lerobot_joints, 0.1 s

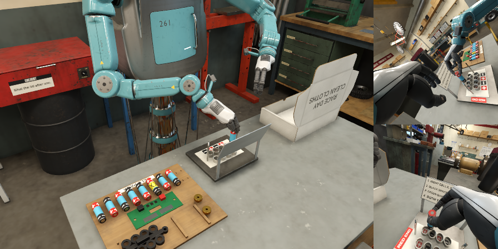R joints 19 15 -49 97 3 -52 68, 449 10 995, 8 49 -87, 100 -6 6, 6, tips 15 32 124, 15 62 125, 7 44 63. L joints 30 62 -56 115 68 -22 -12, 415 165 1084, 24 -31 -92, -56 73 -39, 30, tips 15 -24 124, 24 -69 125, 6 -69 125. Torso joints 515. Base. Camera 994 -622 1557, -66 51 -55, 61 79 0
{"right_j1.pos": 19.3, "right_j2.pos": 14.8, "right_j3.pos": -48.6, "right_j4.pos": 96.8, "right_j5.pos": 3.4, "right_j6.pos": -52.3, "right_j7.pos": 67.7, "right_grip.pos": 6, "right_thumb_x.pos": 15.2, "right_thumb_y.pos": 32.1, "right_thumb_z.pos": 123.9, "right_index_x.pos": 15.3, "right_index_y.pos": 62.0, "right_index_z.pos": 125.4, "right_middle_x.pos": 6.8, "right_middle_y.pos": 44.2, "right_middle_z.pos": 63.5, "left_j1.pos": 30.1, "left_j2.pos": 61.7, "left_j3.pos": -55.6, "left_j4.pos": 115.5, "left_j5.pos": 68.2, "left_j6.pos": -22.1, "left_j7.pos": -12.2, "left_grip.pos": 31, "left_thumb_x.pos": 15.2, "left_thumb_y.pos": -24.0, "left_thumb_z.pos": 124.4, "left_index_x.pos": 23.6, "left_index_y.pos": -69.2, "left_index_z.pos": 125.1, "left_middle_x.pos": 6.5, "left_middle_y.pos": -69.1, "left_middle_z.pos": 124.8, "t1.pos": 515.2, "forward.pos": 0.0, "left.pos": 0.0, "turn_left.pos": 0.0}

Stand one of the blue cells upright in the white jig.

{"right_j1.pos": 17.0, "right_j2.pos": 11.9, "right_j3.pos": -46.4, "right_j4.pos": 92.2, "right_j5.pos": 1.6, "right_j6.pos": -48.8, "right_j7.pos": 71.6, "right_grip.pos": 0, "right_thumb_x.pos": 16.9, "right_thumb_y.pos": 50.3, "right_thumb_z.pos": 117.4, "right_index_x.pos": 18.4, "right_index_y.pos": 42.8, "right_index_z.pos": 118.2, "right_middle_x.pos": 6.7, "right_middle_y.pos": 44.2, "right_middle_z.pos": 63.3, "left_j1.pos": 30.1, "left_j2.pos": 61.7, "left_j3.pos": -55.6, "left_j4.pos": 115.4, "left_j5.pos": 68.2, "left_j6.pos": -22.1, "left_j7.pos": -12.2, "left_grip.pos": 31, "left_thumb_x.pos": 15.4, "left_thumb_y.pos": -24.4, "left_thumb_z.pos": 123.9, "left_index_x.pos": 23.6, "left_index_y.pos": -69.3, "left_index_z.pos": 125.0, "left_middle_x.pos": 6.5, "left_middle_y.pos": -69.3, "left_middle_z.pos": 124.9, "t1.pos": 515.2, "forward.pos": -0.1, "left.pos": -0.2, "turn_left.pos": 0.0}
